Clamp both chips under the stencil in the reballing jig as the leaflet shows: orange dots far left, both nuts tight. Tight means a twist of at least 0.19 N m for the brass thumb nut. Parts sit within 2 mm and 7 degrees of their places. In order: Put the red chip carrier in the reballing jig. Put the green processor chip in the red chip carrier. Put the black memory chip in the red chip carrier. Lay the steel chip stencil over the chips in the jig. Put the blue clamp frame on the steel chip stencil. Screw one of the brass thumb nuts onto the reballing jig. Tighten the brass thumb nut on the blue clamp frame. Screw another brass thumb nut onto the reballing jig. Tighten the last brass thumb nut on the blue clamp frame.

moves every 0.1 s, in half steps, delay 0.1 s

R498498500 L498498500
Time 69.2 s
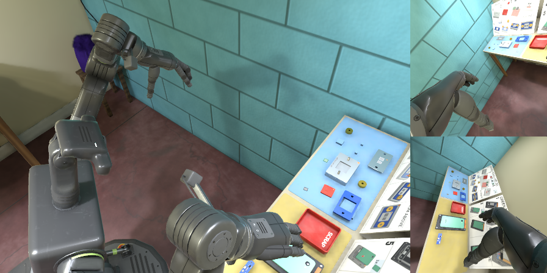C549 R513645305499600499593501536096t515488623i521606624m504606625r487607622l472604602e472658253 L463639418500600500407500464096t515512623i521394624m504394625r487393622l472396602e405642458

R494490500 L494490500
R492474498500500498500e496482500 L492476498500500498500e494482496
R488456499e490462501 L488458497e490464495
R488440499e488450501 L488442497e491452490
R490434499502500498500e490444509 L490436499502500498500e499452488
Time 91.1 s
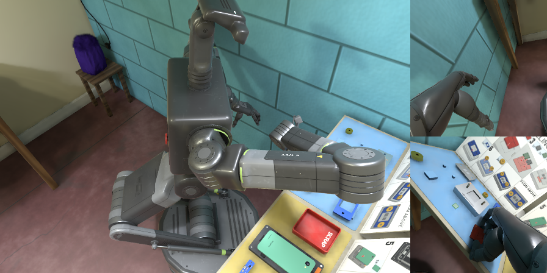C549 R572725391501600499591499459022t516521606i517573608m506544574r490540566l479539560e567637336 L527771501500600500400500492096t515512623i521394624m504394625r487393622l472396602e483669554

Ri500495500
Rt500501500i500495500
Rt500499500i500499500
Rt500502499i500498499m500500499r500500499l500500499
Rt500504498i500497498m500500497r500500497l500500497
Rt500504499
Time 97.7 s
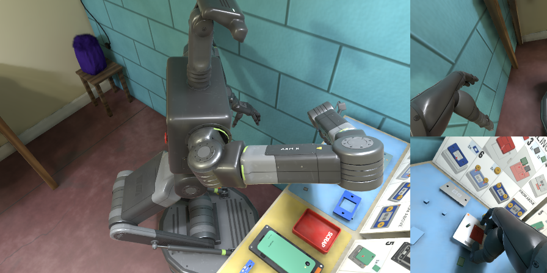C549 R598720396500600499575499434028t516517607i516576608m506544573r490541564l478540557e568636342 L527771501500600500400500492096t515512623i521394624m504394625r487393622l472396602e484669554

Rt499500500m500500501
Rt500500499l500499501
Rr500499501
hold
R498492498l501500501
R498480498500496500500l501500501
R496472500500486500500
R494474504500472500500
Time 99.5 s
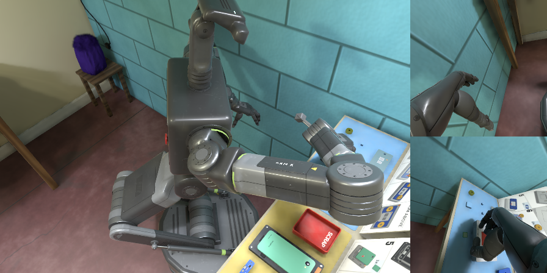C549 R590716405505600497585497553012t517528606i517566608m506544574r490540566l478539560e559631322 L527771501500600500400500492096t515512623i521394624m504394625r487393622l472396602e484669554

R489524511502444500500i500499500m501500500r500500499l501500500e497534480
R492526506502464500500t500501499i500498499m500500499e501532490
R498518502502484500500t500502500i499501500m500500501r500500501e502522492
R500508500i500501500e502510500
Re500506496
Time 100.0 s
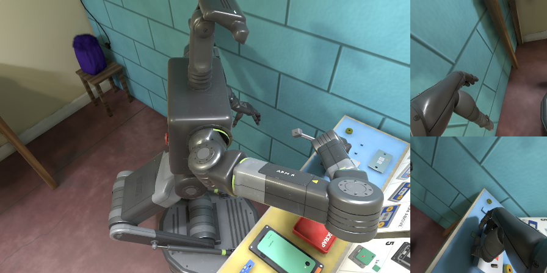C549 R588721407506600500561497579010t517529606i518564607m506543574r490540566l479539560e558637317 L527770501500600500400500492096t515512623i521394624m504394625r487393622l472396602e483669554

R500500498500500500500
R500498498
Rr500500499
hold
hold
R498504500
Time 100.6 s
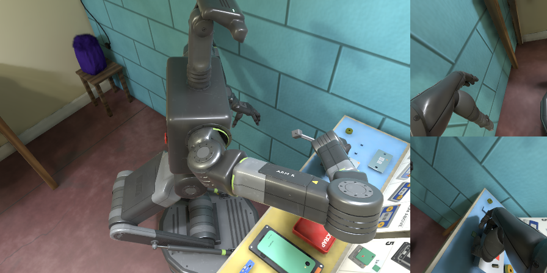C549 R588721407506600499561497579010t517529606i518565608m506544575r490540566l479539560e558638317 L527771501500600500400500492096t515512623i521394624m504394625r487393622l472396602e484669554

R498512500
R498516500
R500516498
R500514498
R500512498
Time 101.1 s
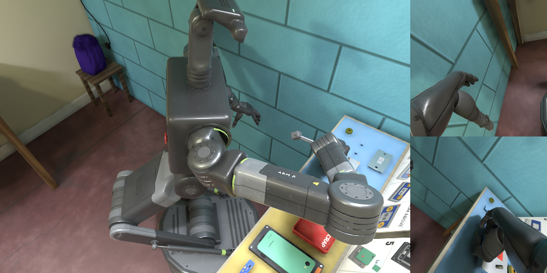C549 R588724408506600499561497579010t517529606i518565608m506544575r490540566l479539560e559641317 L527771501500600500400500492096t515512623i521394624m504394625r487393622l472396602e484669554

hold
R500504498
hold
Rt500502500i500497500
Rt500504501i500495501
hold
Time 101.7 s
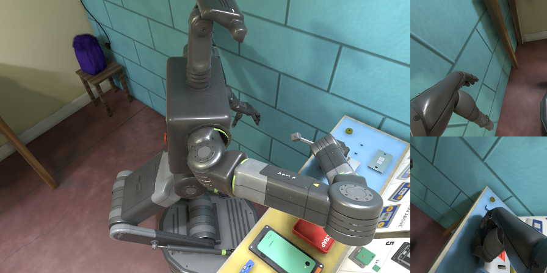C549 R588725408506600500561496579009t517530606i518564607m506544575r490540566l479539560e559642317 L527770501500600500400500492096t515512623i521394624m504394625r487393622l472396602e484669554

Rt500503501i500495501
Ri501495500
Rt501502500i501495500
Rt500502500i500499500
Rt500500499i500498499m500500499l500500499
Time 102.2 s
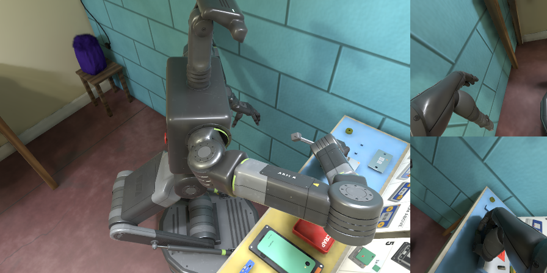C549 R588725408506600500561496579002t517534606i519558608m506544575r490540566l479539560e559642317 L527771501500600500400500492096t515512623i521394624m504394625r487393622l472396602e484669554

R498502498t501502498i501496498m500500497r500500497l500500497
R498494498i501496498
R496486498m500500497r500500497l501500497
R494480498t500503499i500497499m500500497r500500497l501501498
R488482503i500498500m500500497r500500497l501501498
R476490509t499500502i499500502m500500504r500500504l500500504
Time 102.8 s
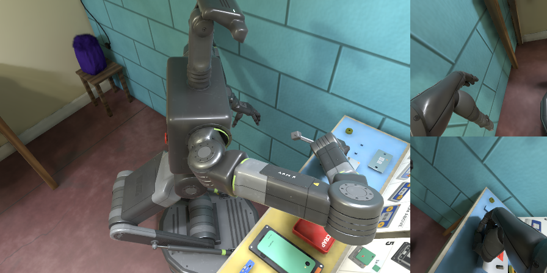C549 R587724408506600500561497579000t518536605i519554606m506544570r490540562l479540556e558641317 L527771501500600500400500492096t515512623i521394624m504394625r487393622l472396602e484669554

R473502511t500503502i500497502l500499504
R478510509t500504501
R488514505t500505500
R496512502t500505500
R498508500t500501499i500498498
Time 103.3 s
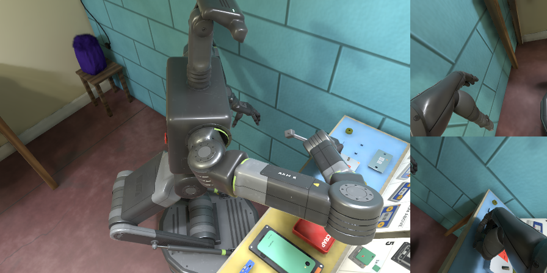C549 R583724410506600499561497579000t517539607i519552608m507543574r490540566l479539559e559643318 L527771501500600500400500492096t515512623i521394624m504394625r487393622l472396602e484669554

R500506498t501503498i501495497m500500497r500501498l500500498
Rt501503497r500500497
Rm500500497r500500497l501500497
R498502498500492500500m500500497r500500497
R498502498500478500500m500500497r500500497l501501498e500476508
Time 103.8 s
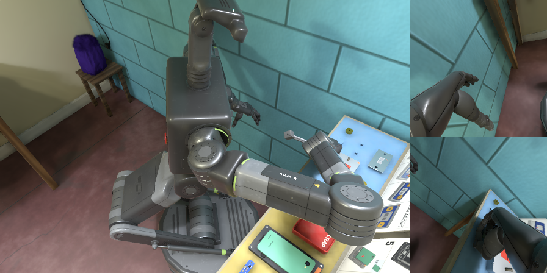C549 R583725410506600500561496579000t518540606i519551607m507544571r490540563l479539557e560644318 L527771501500600500400500492096t515512623i521394624m504394625r487393622l472396602e484669554

R498502498500464502500m500500497r500500497l500500498e499462510
R498502498498454502500m500500497r500500497l500500498e499460512
R496502500500448502500m500500497r500501498l500500498
R496502500500452500500m500500497r500501498l500501498e505424556
R500502498500464500500m500501498
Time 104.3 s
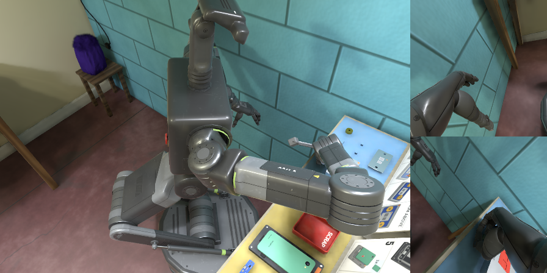C549 R582726410505600501535497594000t518540606i519550607m507544566r490540559l479539554e560635321 L527770501500600500400500492096t515512623i521394624m504394625r487393622l472396602e484669554

R504502500500474498500r499501499l500501499
R504502500502478498500
R502500498502478500500r500502499
R502500496500478500500
R500502498500478500500e499556472
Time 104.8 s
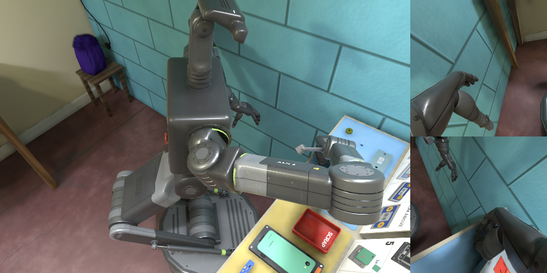C549 R582725411506600503512496599000t518540606i519550607m507545564r490542558l478541552e560635322 L527770501500600500400500492096t515512623i521394624m504394625r487393622l472396602e484669554

R500502498500468500500e501568478
R500502498498448500500
R498502498500438500500
R498502498500442502500
R496502498502460502500
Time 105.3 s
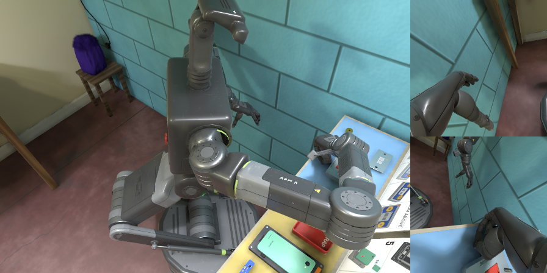C549 R582725411505600504479497598000t518540606i519550607m507545564r490543557l478541552e561651318 L527771501500600500400500492096t515512623i521394624m504394625r487393622l472396602e484669554

R498500498500480500500
R498498496500492500500
R498492496
R498484496
R500476498
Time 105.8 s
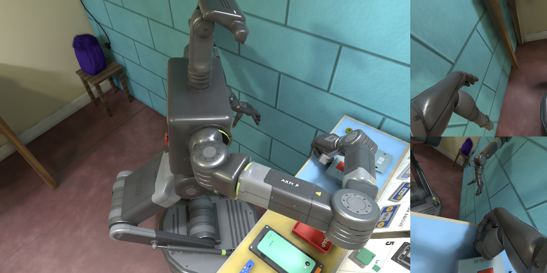C549 R582725410503600505461496592000t518540606i519550607m507545564r490543557l478541552e562655320 L527771501500600500400500492096t515512623i521394624m504394625r487393622l472396602e484669554

R504474496500496500500
R513474489500490500500
R529478474498478502500
R550482457496462504500
R561488449498452504500e522510539
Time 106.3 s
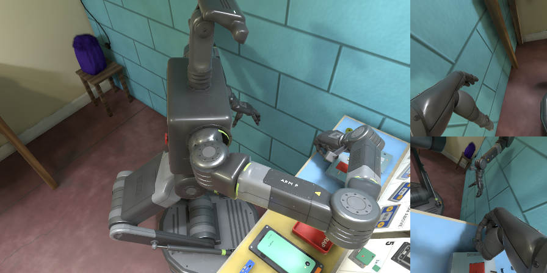C549 R585720408502600505455497589000t518540606i519550607m507545564r490543557l478541552e562654320 L527770501500600500400500492096t515512623i521394624m504394625r487393622l472396602e484669554

R564494451498450504500
R550500459498460502500
R533504474498472502500
R515506485498486500500
R504504494498494500500
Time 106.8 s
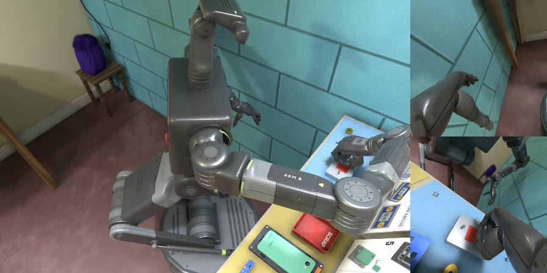C549 R597719398498600504427496569000t518540606i519550607m507545564r490543557l478541552e567657329 L527771501500600500400500492096t515512623i521394624m504394625r487393622l472396602e483669554

R500502496
hold
hold
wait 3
R498486498500504500500t500503499i500498499r499500501
R496476500500508500500t500498500i499504500m500500502r500499502l500500502
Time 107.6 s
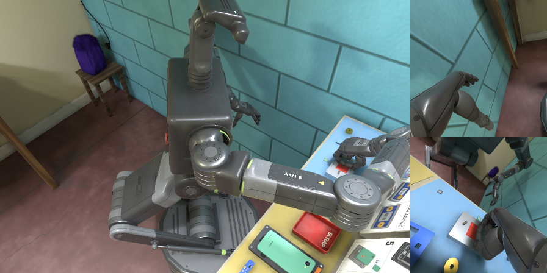C549 R598720397498600503425497567000t518540606i519550607m507545564r490543557l478541552e567657331 L527771501500600500400500492096t515512623i521394624m504394625r487393622l472396602e483669554

R494474502500522500500t500492501i499511501m499499507r500498506l501499505
R488482507500538500500t500490500i498513500m500497507r500499504l500499504e482482463
R483488511500558500500i499510500m500499506e473478447
R477492515500574500500t500496500r500500502l500500502e465476436
R475496517500586500500m500501503e458474432
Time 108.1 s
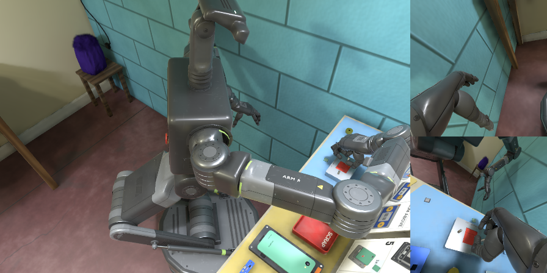C549 R597716399499600503444497583007t517531606i518563608m507542572r490541562l478540557e564654324 L527771501500600500400500492096t515512623i521394624m504394625r487393622l472396602e484669554

R475500519502592498500r500500502e461462444
R477502519502584498500r500500502l500500501e468452462
R477504517502574500500e479442485
R479506515502564500500r500499501e488428507
R483508513502554500500r500499501l501499501 L500498500
